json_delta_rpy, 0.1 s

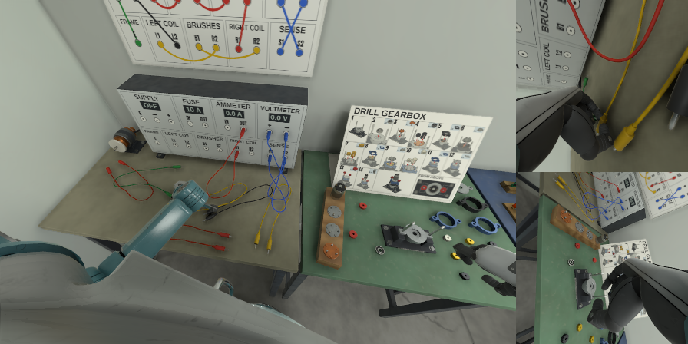R 376 -371 163, 30 -26 -92, 66 75 0, 11, tips 18 28 106, 17 66 108, 6 43 74. L 340 433 -1, -31 43 -85, -80 -60 -1, 1, tips 18 -34 105, 18 -58 106, 6 -43 72. Base. Head 21 51. Camera 109 28 619, 59 23 -77, 36 -93 0

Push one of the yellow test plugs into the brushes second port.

{"left": {"position": {"x": -0.2, "y": 0.0, "z": 4.2}, "grip": 0.00, "middle": {"middle_x": 0.0, "middle_y": -0.1, "middle_z": -1.9}}}
